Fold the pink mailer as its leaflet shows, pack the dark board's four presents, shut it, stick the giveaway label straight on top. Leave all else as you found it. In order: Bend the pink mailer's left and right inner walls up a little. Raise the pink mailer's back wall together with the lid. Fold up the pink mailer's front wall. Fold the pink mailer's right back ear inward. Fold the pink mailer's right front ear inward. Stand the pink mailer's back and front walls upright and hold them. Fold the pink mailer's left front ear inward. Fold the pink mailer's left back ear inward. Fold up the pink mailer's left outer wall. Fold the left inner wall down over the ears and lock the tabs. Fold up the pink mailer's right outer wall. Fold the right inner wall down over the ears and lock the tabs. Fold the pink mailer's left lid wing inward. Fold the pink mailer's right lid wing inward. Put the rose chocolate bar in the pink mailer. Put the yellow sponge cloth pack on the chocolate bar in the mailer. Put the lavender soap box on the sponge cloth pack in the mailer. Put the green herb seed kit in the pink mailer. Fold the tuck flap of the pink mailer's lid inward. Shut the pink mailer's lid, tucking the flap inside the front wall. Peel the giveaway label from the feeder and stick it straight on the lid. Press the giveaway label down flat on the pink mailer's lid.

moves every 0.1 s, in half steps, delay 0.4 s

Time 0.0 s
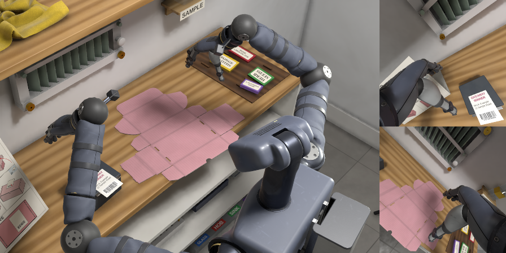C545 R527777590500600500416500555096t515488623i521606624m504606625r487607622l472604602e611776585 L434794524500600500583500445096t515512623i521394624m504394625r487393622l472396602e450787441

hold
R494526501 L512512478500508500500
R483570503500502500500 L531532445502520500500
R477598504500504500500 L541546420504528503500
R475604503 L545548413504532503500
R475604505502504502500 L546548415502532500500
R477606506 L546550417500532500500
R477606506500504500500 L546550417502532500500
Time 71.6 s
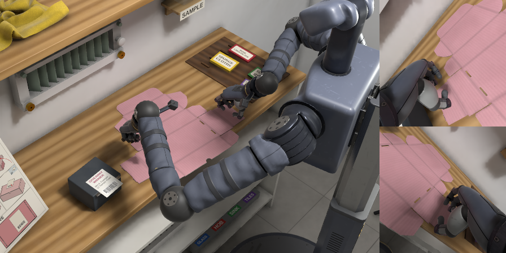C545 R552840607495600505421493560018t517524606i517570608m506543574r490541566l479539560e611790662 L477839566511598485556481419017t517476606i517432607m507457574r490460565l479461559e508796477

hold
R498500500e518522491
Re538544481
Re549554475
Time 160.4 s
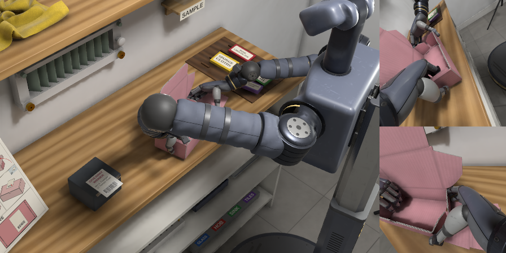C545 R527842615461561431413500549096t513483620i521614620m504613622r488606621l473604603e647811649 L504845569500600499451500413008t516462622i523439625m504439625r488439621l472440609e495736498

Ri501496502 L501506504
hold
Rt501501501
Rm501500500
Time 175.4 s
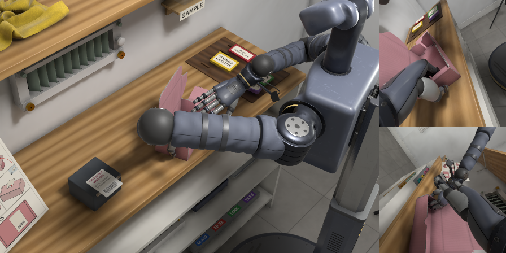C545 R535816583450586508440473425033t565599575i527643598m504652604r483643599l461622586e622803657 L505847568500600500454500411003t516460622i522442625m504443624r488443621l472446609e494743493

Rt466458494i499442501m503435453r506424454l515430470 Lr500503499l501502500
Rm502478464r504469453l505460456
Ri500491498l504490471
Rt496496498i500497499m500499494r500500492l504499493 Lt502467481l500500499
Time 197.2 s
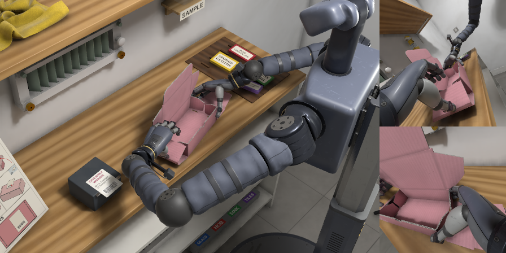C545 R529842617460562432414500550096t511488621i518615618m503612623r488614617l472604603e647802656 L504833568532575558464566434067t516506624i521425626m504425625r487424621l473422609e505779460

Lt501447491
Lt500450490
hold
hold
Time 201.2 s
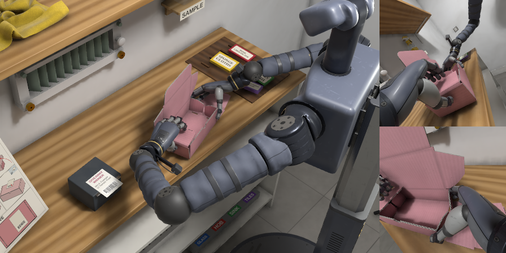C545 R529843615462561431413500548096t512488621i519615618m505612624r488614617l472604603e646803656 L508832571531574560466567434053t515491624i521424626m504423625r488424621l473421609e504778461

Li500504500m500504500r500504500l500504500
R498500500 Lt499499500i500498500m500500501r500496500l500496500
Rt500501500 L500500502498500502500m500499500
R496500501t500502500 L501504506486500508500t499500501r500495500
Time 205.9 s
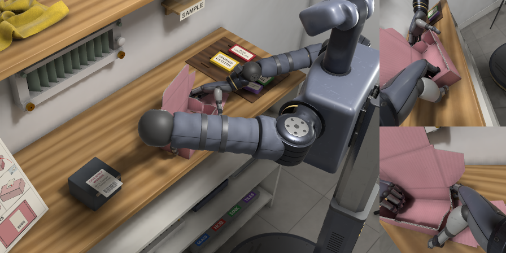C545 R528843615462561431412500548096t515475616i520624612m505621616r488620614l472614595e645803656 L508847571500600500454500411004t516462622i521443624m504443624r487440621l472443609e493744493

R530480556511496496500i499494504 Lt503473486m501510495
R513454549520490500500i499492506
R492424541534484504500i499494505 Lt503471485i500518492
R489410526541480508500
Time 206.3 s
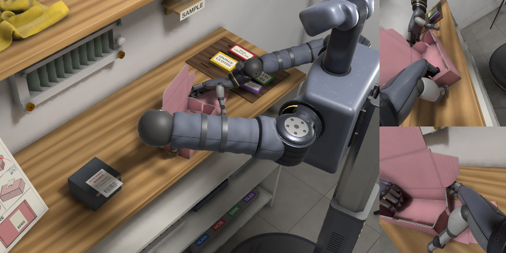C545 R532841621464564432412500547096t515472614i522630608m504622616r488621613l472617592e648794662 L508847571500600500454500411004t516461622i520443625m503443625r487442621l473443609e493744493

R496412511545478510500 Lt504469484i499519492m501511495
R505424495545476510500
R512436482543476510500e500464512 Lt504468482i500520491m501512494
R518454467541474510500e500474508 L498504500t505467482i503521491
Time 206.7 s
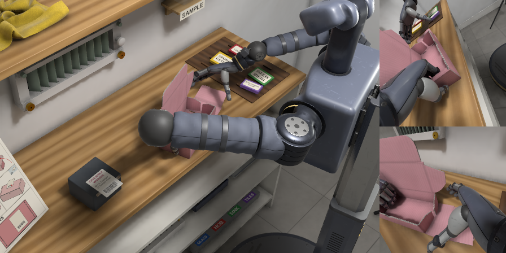C545 R534832630468574440409493540096t515472614i521622613m504622616r488621612l472617592e649786666 L508847571500600500454500411003t516461622i520443625m504443624r488443621l472444609e493745493

R521472453541470510500 Lt505466481i504521490
R520492437539468509500
R516506426535466511500 Lt503465479m499513493
R505514420533462510500
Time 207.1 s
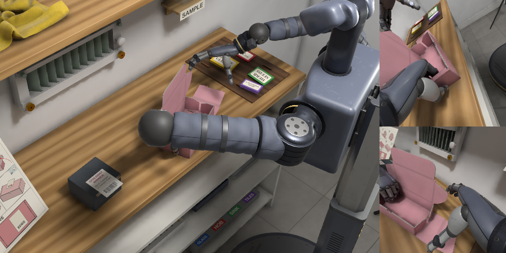C545 R535816631471588462405477519096t515472614i521621614m504622616r488621612l472617592e649778669 L508847571500600500454500411003t515461622i516443625m504443624r488443620l472444609e493745493

R493516417535462509500 Li502522489
R487512418535464511500
R490508421534464514500
R498504422533462518500
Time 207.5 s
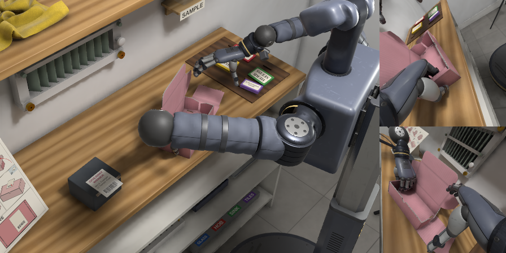C545 R539814619470594482406468489096t515472614i521621614m504622616r488621612l472617592e647778669 L508847571500600500454500411003t516461622i517443625m504443624r488443620l472445608e493745493

R504504423531462518500
R504502425531464518500
R500500433529466518500
R498498459516478511500
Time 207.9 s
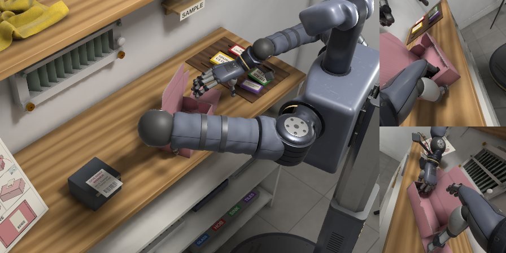C545 R537816603465594498416468456096t515472614i521621614m504622616r488621612l472617592e635787667 L507847571500600500454500411002t517460622i521443625m502444624r488444620l473445608e493745493

R499500486 Lt502466480m503513493r499501500
hold
R500500500500500500500
hold
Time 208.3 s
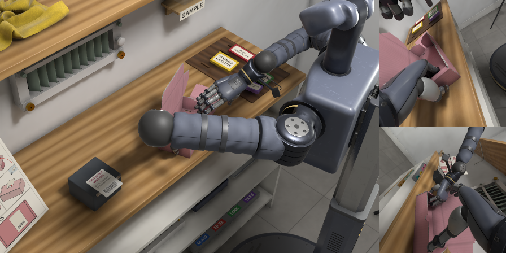C545 R537816587452588508436472428096t515472614i521621614m504622616r488621612l472617592e624793664 L507847571500600500454500411002t517460622i521443625m502444624r488444620l473445608e493745493

R500500500
hold
hold
hold
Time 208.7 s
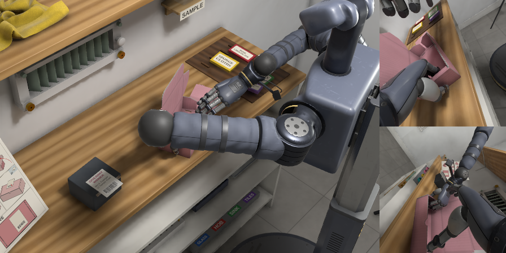C545 R537816585450586508439472426096t515472614i521621614m504622616r488621612l472617592e622794663 L507847571500600500454500411003t517461622i521443625m505444624r487444620l473445608e493745493

R502498498
hold
R500500498
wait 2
Rt505503502i501501500
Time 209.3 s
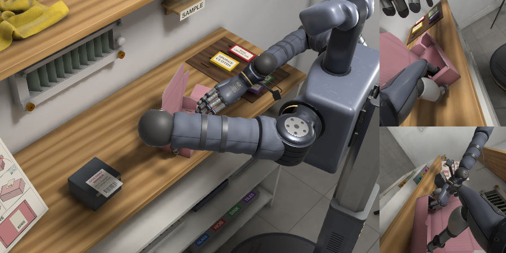C545 R537816585450586508439472426096t515472614i521621614m504622616r488621612l472617592e622793663 L507847571500600500455500411003t517460622i521443625m505444624r487444620l473445608e493745493

Rt533524507i502507496m500504500r500502499
Rt558554499i503512492m500514497r498507497l497502498 Lt501466480m500514492r501502500
Rt559582480i504516488m500523493r496517491l494502498
Rt527594461i504511491m500526487r496518488l491503496
Rt489582458i503509491r497512491l491505494
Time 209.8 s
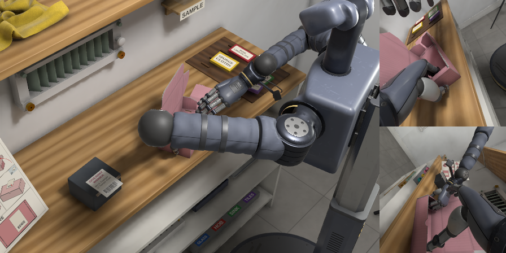C545 R537816585451586508439472426096t525478617i522623613m504623616r488622612l472617592e622794663 L507847571500600500455500411003t517460622i521443625m505444624r487444620l473445608e493745493

Rt474550475i501506494r498506495
Rt481519492i499500500m500500499
Rt490497507i493478519m499478516r500492507l499500500 Lt500466481i498522489r500502499
Rt491480513i491445530m499431521r502451521l501480513
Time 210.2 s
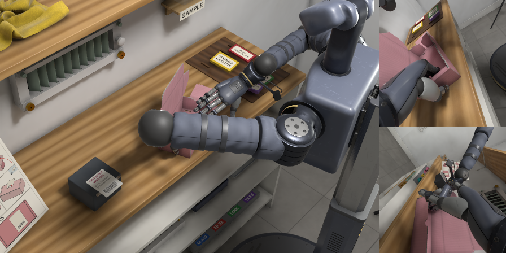C545 R537816585451586508439472426049t581581583i526639601m504652604r483641601l464618591e622794663 L507847571500600500454500411003t517461622i521443625m505444624r488444621l473445608e493745493

Rt482466513i492418523m501401490r506409500l510439511
Rt471457503i497433509m502420459r507411461l515423482
Rt470462494i500462498m503460452r505448451l513443458
Rt480477494
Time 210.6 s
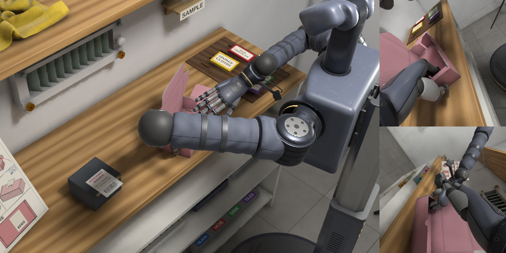C545 R537816585450586508439472426022t560598579i522630610m504640613r483637604l461620589e622794663 L507847571500600500454500411003t517461622i522443625m505444624r488444621l473445608e493745493

Rt490490496l503498482
Rt496495497i500498500r500500494l501500495
R492506490501494504500t497497498i500499500
R477516473504480511500t498498499i500497500
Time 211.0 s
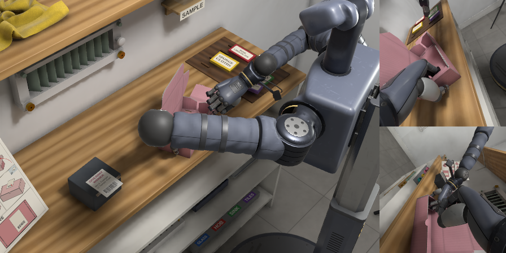C545 R537816585450586508439472426000t526549583i517553626m506544576r490540572l477539565e622794663 L507847571500600500455500411003t517461622i522443625m505444624r488444621l473445608e493745493

R467524459505470517500i501495499
R461526456505468519500
R461528458505470517500e461496493
R461530460505470517500
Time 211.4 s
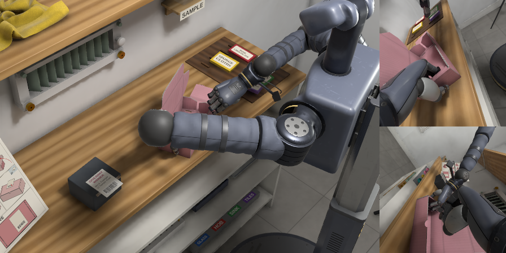C545 R536817584448585507442472423000t521545580i517552626m506543575r490540567l478539560e622794663 L507847571500600500455500411003t517461622i522443625m505444624r488444621l473445608e493745493

R458532466504478513500
R450536472501490506500
R457534482
R477524492500500500500
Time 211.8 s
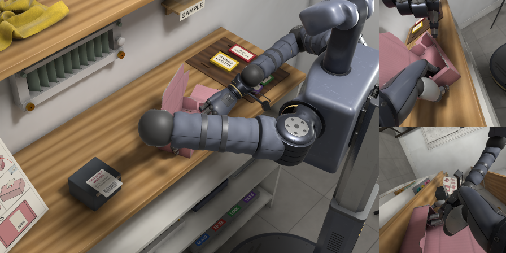C545 R527823574437578498465469411000t521544580i518548624m506543574r490540566l478539560e614795661 L507847571500600500455500411003t517461622i522443625m505444624r488444621l473445608e493744493

R494514499
R500512502
R498512502
R498512500
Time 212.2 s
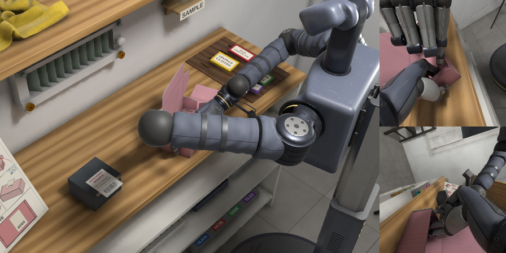C545 R518830569434575494473469409000t521544580i518548624m506543574r490540566l478539560e605796657 L507847571500600500455500411003t517461622i522443625m505444624r488444621l473445608e493744493

R498510498 Lt499467481m500515491
hold
Ri499500500
hold
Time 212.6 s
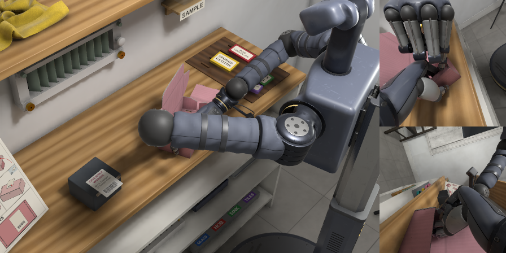C545 R517832569434575494474469409000t521544580i518547624m506543574r490540566l478539560e605797656 L507847571500600500455500411003t517461622i522443625m505444624r488444621l473445608e493744493

hold
Ri500501500 Lt497473486i498518492r500501500
Lt495480491i498514494m504512493r500500501
Ri499502501 Lt494484494i497512496m504511494
Lt494487495i497510496m503509495l500499500
Lt494489496i499509497m501507497
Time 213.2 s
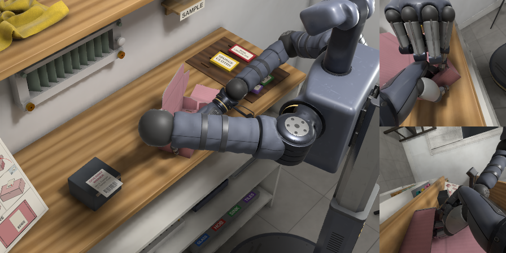C545 R517832569434574493474468409000t521544580i517547624m506543574r490540566l478539560e605798656 L508847571500600500454500411002t517461622i522443625m501445623r488445621l473445608e493745493

Lt495490497i500507498m500505498r500502499
Lt495491497
Ri500499500 Lt496491497i500506498m500504498l500499501
R498508502 Lr500501500
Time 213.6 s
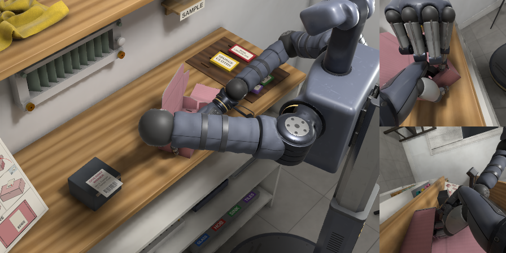C545 R517832569434574493474468409000t521544580i517548625m506543574r490540566l478539560e605798656 L508847571500600500454500411004t516462623i520443625m504445623r487444622l473445608e493744494

R498512502 Lt497492497
R498514502 Li499505498m501504499l500501500
R498518502
R496522501
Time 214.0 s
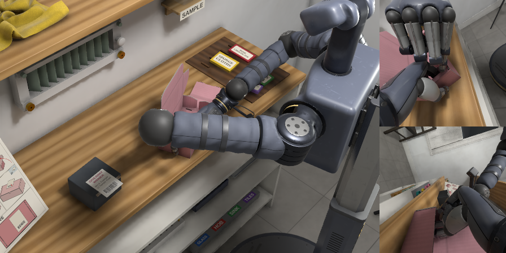C545 R517832569434574493474468409000t521544580i517549625m506543574r490540566l478539560e605798656 L508847571500600500454500411005t515463623i521443625m504444624r487445621l472443609e493744494

R495524503 Lm500503498l500501500
R495526503
hold
Ri501495498
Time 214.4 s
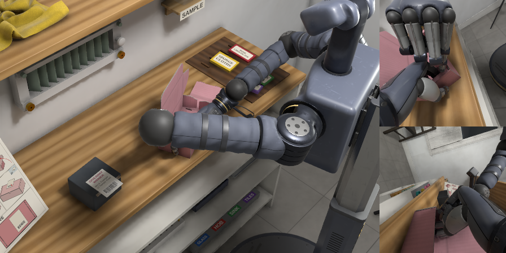C545 R517832569433574493474468409000t521544580i517549625m506543574r490540566l478539560e605798655 L508847571500600500454500411005t515463623i520443625m504444624r487445622l472444609e493744494

hold
Ri501491497
Ri501491497
hold
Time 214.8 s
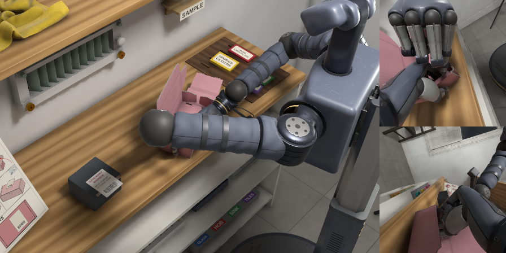C545 R517833568433574492475467409000t521544580i516554626m506543574r490540566l478539560e605799655 L508847570499600500454499411006t515464623i520443625m504444624r487445621l472445609e493745493

Ri501492497
R498522510
R500520512 Lt499492498l500501500
R502518511
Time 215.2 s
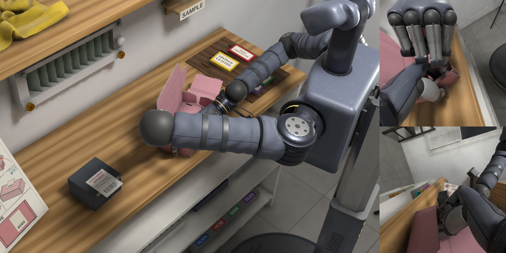C545 R517833568433573492475467409000t521544580i517550625m506543574r490540566l478539560e605799655 L508847571499600500454500411006t515464623i520443625m504444624r487445621l472445609e493745494

Ri501495498
R499518504i501495498
R499516504
R502512502
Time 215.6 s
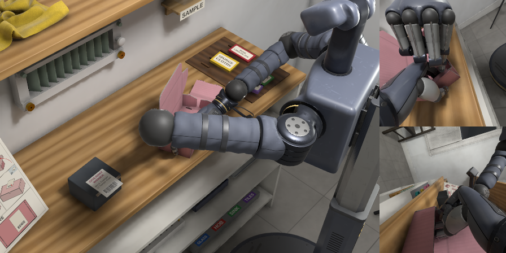C545 R517832569433573492475467409000t521544580i517546624m506543574r490540566l478539560e605798655 L508847571499600500454499411005t514463623i520442625m504443624r487445622l472445609e493745494

R502510500
R502508500
hold
hold
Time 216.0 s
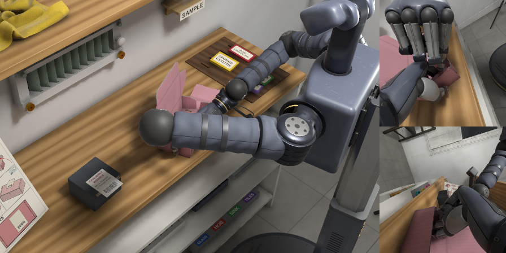C545 R517832569433574493474468409000t521544580i518546624m506543574r490540566l478539560e605798656 L508847571500600500454499411005t515462623i520442625m504443624r487444622l472446609e493745494

Ri501496498
R504504503
R506494503i500499499
R509482508 Lt500494498m500505498r501502499
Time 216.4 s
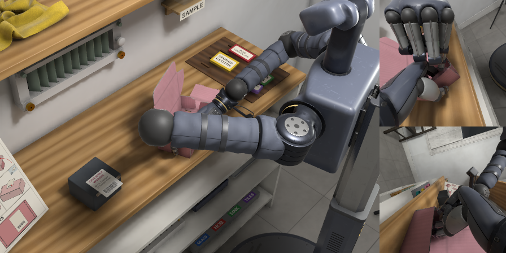C545 R517832569433574493474468409000t521544580i518545624m506543574r490540566l478539560e605798656 L508847571500600500454499411005t515462623i520442625m504443624r487445622l472446609e493744494

R512474512i499502500
R512480512500498500500i499503501
R507490507i499504501 Lt500492497i500507498l500501500
Ri499504502
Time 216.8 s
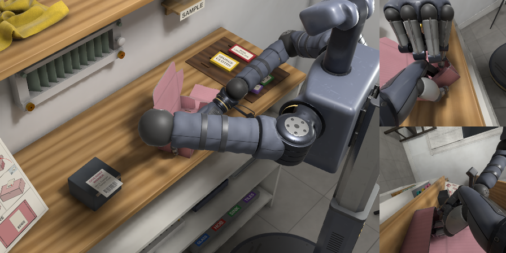C545 R518832570434575494473469409000t521543580i518544623m506543574r490540566l478539560e605797656 L508847571500600500454499411005t515462623i520442625m504443624r487445622l472446609e493744494

Ri500502501
Ri500502501
hold
Lt500494498i500504499m500503499r500501500
